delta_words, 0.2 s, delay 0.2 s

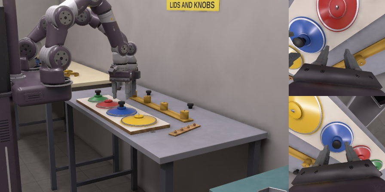R -110 417 1721, 0 100 0, -98 0 19, 49. L -69 433 1837, 0 100 -4, 31 4 95, 49. Base. Camera 512, 0 24 97, 100 1 0

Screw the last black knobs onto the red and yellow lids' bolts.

R up 7 tipaway 0 L up 22 away 1 tipaway 0 B500500500
